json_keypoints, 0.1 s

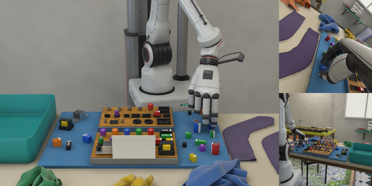R 583 74 43, 0 0 -100, 91 -42 0, 25, tips 21 43 177, 34 90 178, 9 90 178, -14 58 93, -30 56 85. Base. Camera 1850 -422 684, -91 17 -37, 19 98 -1
{"arm": {"points": [583.4, 74.4, 163.0, 562.7, 83.8, 43.0, 604.0, 64.7, 43.0], "thumb": [21.2, 43.1, 176.7], "index": [33.7, 89.8, 178.2], "middle": [9.1, 89.9, 177.7], "ring": [-14.0, 57.5, 93.4], "little": [-30.2, 55.5, 84.8]}, "base": [0.0, 0.0, 0.000]}

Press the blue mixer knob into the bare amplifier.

{"arm": {"points": [583.5, 73.8, 158.0, 563.4, 83.0, 38.0, 604.2, 64.1, 38.1], "thumb": [21.5, 43.6, 176.2], "middle": [9.1, 89.8, 177.8], "ring": [-14.0, 57.6, 93.1], "little": [-30.2, 55.6, 84.1]}, "base": [-0.1, 0.2, 0.000]}
